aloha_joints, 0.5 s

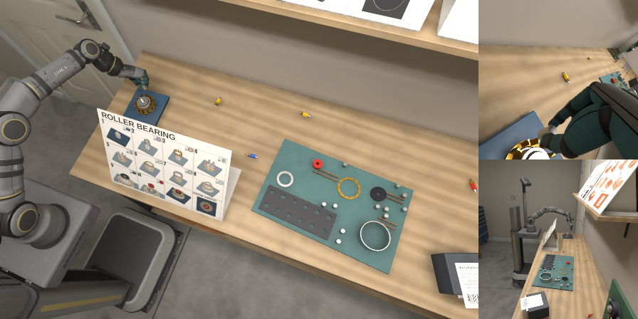R joints -11 47 -20 60 -23 62 78, 626 -91 986, 0 0 -100, 34 -94 0, 3, tips 12 27 104, 13 49 106, 5 37 54. Torso joints 544. Base. Camera 172 -697 1871, 32 18 -93, 37 -93 -5
[-0.200, 0.814, -0.351, 1.055, -0.394, 1.088, 1.355, 0.04, 0.012, 0.027, 0.104, 0.013, 0.049, 0.106, 0.005, 0.037, 0.054, 0.544, 0.000, 0.000, 0.000]

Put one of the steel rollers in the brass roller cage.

[-0.222, 0.834, -0.358, 1.119, -0.404, 1.024, 1.407, 0.00, 0.014, 0.036, 0.103, 0.014, 0.041, 0.104, 0.005, 0.037, 0.055, 0.544, 0.000, 0.000, 0.000]
